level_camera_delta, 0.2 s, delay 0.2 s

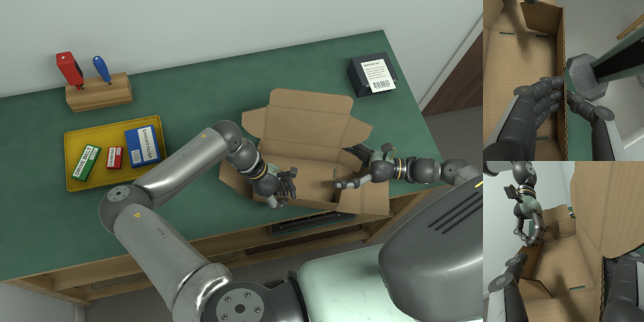R 277 1100 486, -99 11 13, 15 19 97, 116, tips 0 -68 145, 23 68 146, 0 66 147, -23 67 147. L 120 1121 391, 52 83 -20, -22 -10 -97, 0, tips 0 7 142, 23 -8 145, 0 -9 145, -23 -9 146. Base. Camera 2004, 0 91 41, 100 0 0

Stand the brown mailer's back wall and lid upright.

R499500500500500500499t500501500i500497501m500500500r500500500 L502501505490500501500t500480488i500509497m500507497r500508497 B500500500
